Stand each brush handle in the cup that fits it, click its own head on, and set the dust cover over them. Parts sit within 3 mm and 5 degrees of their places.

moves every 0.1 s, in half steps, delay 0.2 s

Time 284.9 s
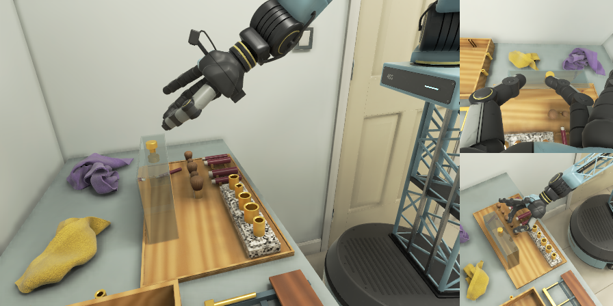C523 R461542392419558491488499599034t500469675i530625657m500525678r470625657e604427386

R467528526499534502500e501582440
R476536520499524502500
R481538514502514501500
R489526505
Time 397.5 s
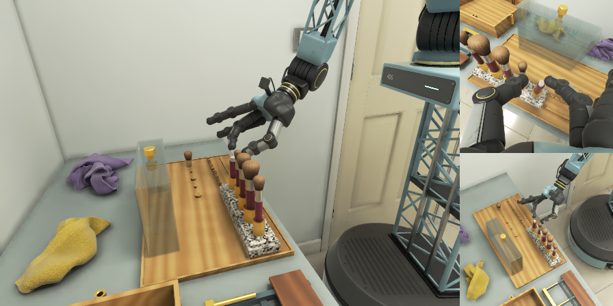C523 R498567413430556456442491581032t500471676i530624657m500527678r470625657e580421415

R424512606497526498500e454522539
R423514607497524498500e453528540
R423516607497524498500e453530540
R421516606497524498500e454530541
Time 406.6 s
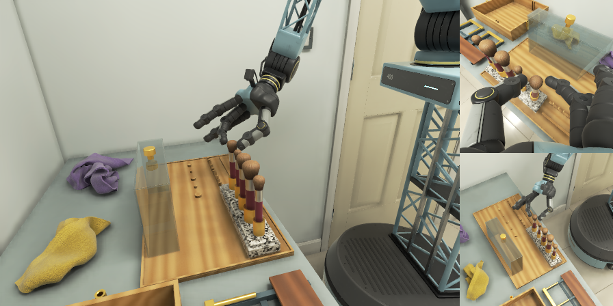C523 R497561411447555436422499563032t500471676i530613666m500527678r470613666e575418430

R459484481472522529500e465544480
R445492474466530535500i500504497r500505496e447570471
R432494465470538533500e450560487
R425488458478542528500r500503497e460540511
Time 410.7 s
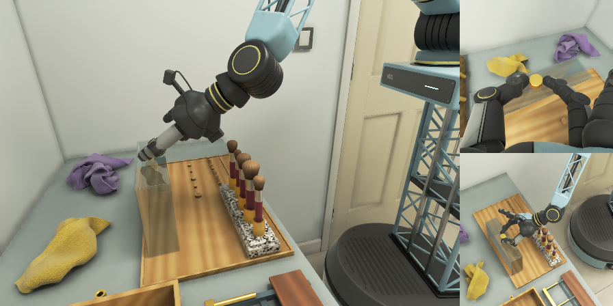C523 R452558388419557512515500599023t500474676i530625657m500520679r470625657e566429425

Rt500515495i500493506m500479491r500493506
Rt500516494i500493506m500478490r500492506
Rt500516494i500492506r500492506
Ri500492506m500477491r500492506
Ri500492506r500492505
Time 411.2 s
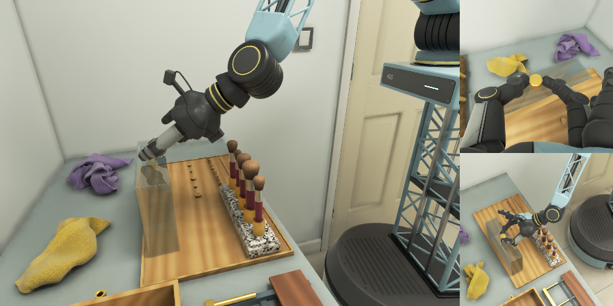C523 R452559388419557512515500599020t500476675i530618663m500519678r470617663e566429425

R500496500i500492505r500492505
R500476500i500492505r500492505
R500450500500498500500i500493504r500492505
R500416500i500493504m500477490r500492505
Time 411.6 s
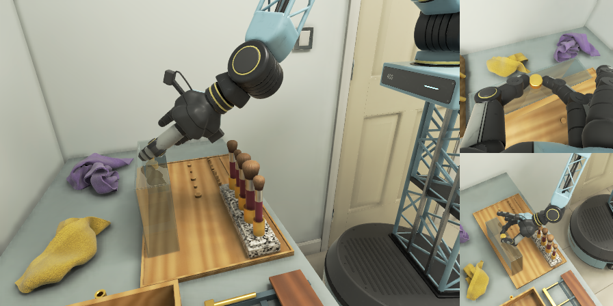C523 R452558388419557512515500599019t500477675i530607671m500519678r470606670e567429425

R504398501i500494503r500493504
R523394499
R547400499i500496502
R573414497500502500500
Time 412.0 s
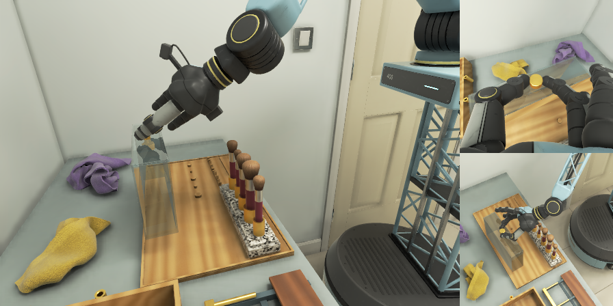C523 R452541388419557511514500599019t500477675i530600674m500519678r470598675e576417429

R588426496i500496501r500499500
R597434494
R598434495
R598434495501502498500i500499500r500498500
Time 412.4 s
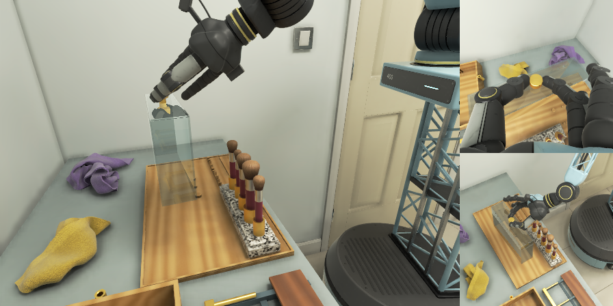C523 R468524387419557511514500599019t500477675i530596676m500519678r470596676e591403434

R598438495
R597456494
R593476496500502500500
R574498495
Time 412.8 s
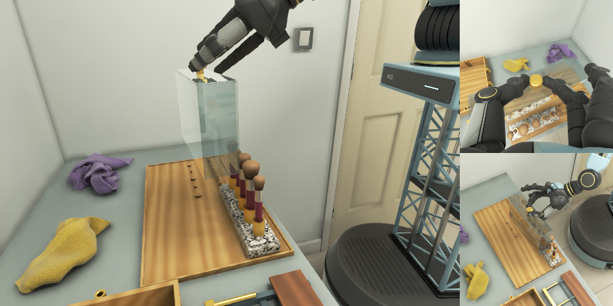C523 R489511387419558512514500599019t500477675i530594676m500519678r470594676e608393439

R553512498
R527512499
hold
hold
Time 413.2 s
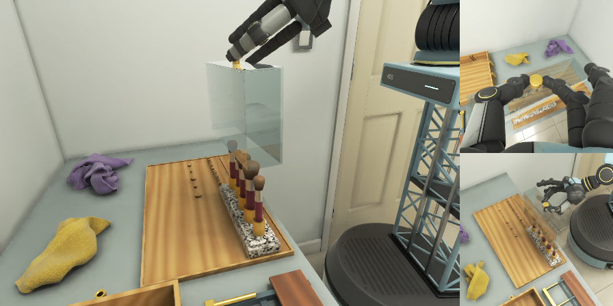C523 R503511386419557512515500599019t500477675i530594676m500519678r470594676e613390440

hold
R503520499500506500500
R503542499500510500500
R501566498
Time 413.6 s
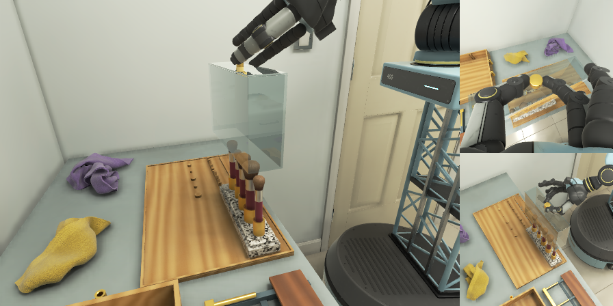C523 R503511386419557513516500599019t500477675i530594676m500519678r470594676e612391439

R501576498
R502584501
R502586501
R502584501
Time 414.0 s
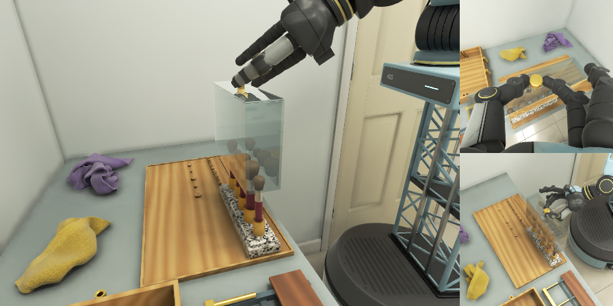C523 R503526386420557516520500598019t500477675i530594676m500519678r470594676e603397431

R503576502e460540463
R502562501e468534468
R503546499
R502522501
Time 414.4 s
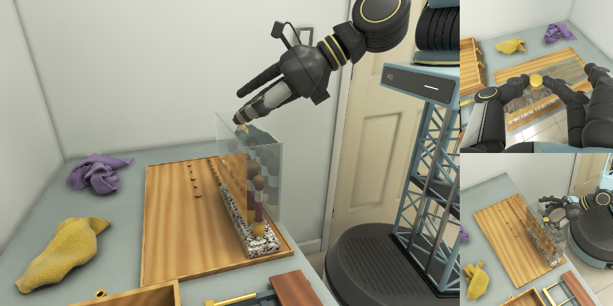C523 R503543386420557516520500598019t500477675i530594676m500519678r470594676e594406423

R502504501
hold
hold
hold
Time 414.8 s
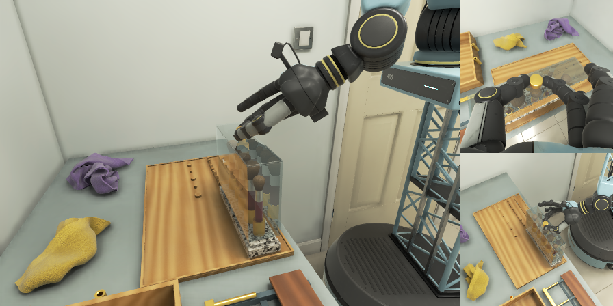C523 R503548386420557516520500598019t500477675i530594676m500519678r470594676e592408422

R503502502
R505506503500502500500
R503510502
R503508499
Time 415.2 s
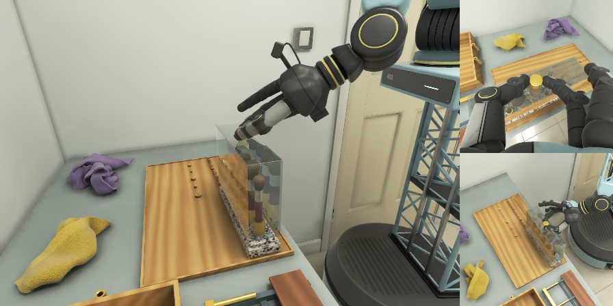C523 R504549386420557516520500598019t500477675i530594676m500519678r470594676e591408422

R501508498
R500508500
R502508501
R502508501
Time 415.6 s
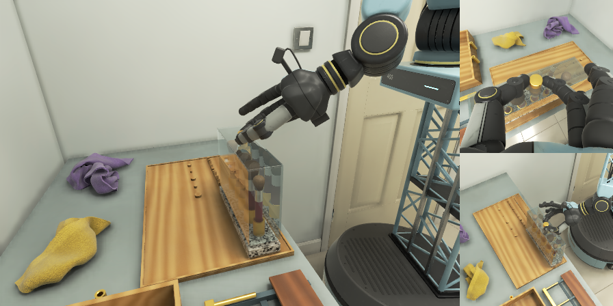C523 R504551386420557517520500598019t500477675i530594676m500519678r470594676e590410421

R502508501
R500506500
hold
R502502501
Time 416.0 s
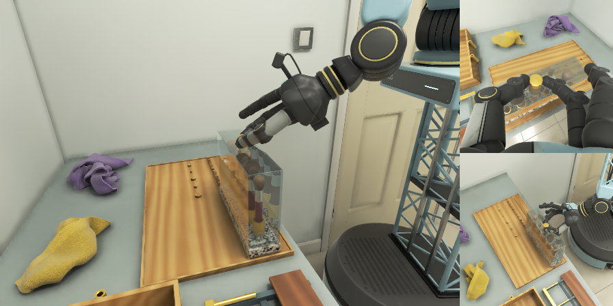C523 R504553386420557517520500598019t500477675i530594676m500519678r470594676e589411420

hold
hold
R502498501
hold
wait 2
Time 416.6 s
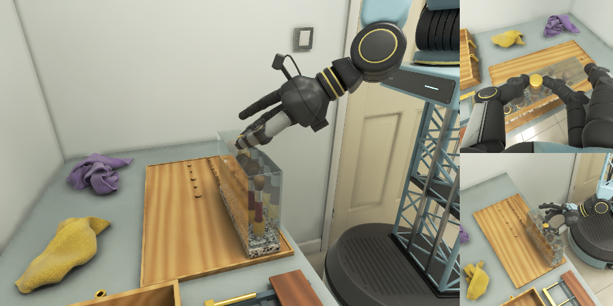C523 R504553386420557517520500598019t500477675i530594676m500519678r470594676e589411420

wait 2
R500502500t500507498m500488496
R500504500t500501500m500499500
Rt500499500m500501500
R502504501
Rt500499500m500500499
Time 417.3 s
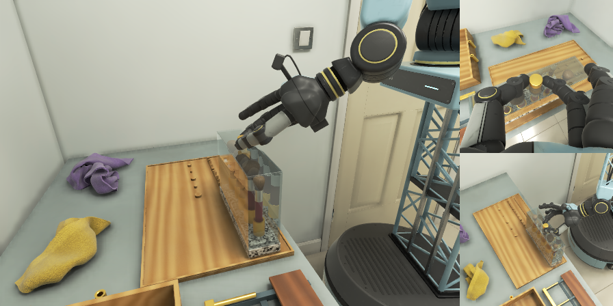C523 R504553386420557517520500598022t500475676i530594676m500521679r470594676e589411420

Ri500502499m500501500r500502499
Rt500495500i500506498m500506500r500506498
Rt500498500i500513493m500503500r500513493
R506482499t500495500i500513493m500505500r500513493
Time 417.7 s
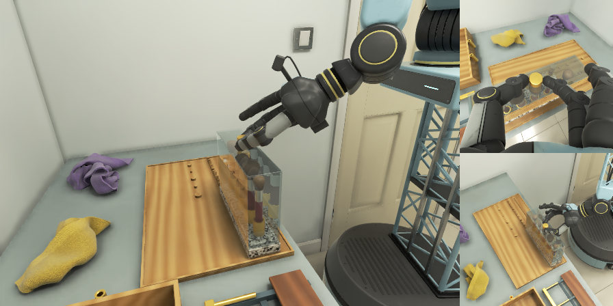C523 R504554386420557517520500598026t500474676i530596675m500523678r470596675e589411420

R514460497t500494500i500517490m500506500r500515491
R533438494t500491500i500516490m500509500r500513492
R551428489t500489500i500513491m500510500r500512492
R569434485501500498500t500488500i500508493m500511500r500510492
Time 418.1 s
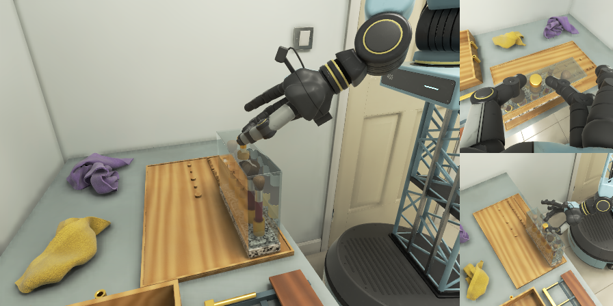C523 R507546386420557517520500598040t500467676i530616664m500530678r470614666e594406422

R577446483t500487500m500511500r500507494
R571462486i500503497m500509500
R555472487t500495500
R532484493r500501499
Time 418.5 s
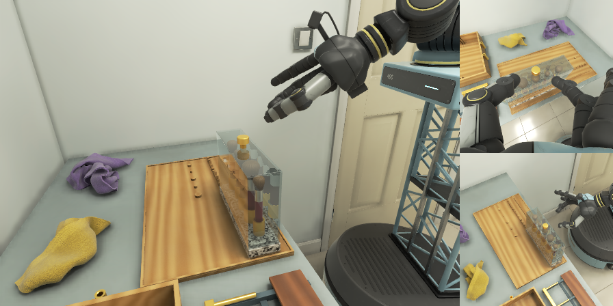C523 R522535382420558517520500598065t500454676i530623658m500542678r470623658e607397426

hold
hold
hold
hold
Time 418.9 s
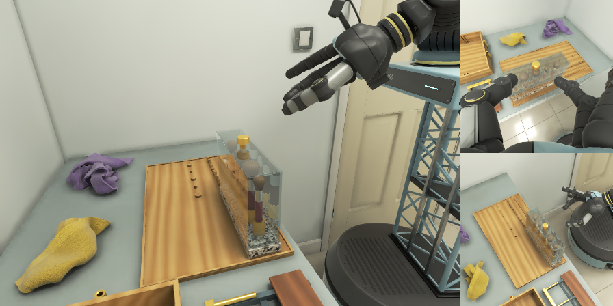C523 R526533381420558517520499598069t500453676i530624657m500545678r470624657e609396427

R502500501
hold
hold
hold
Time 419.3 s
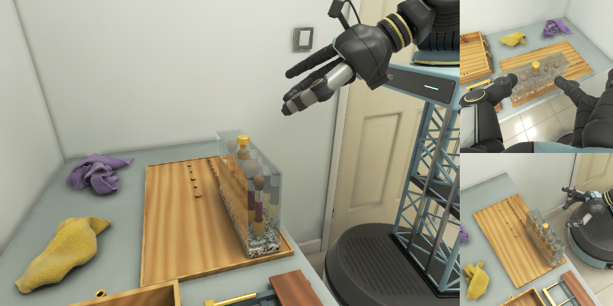C523 R526533382420558517520499598069t500453676i530624657m500545678r470624657e609396427

hold
hold
hold
hold
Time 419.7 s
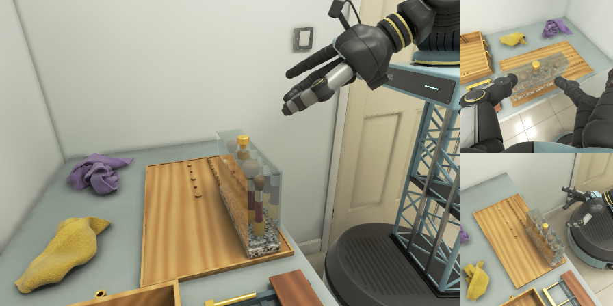C523 R527533382420558517520499598069t500453676i530624657m500545678r470624657e610396427

done
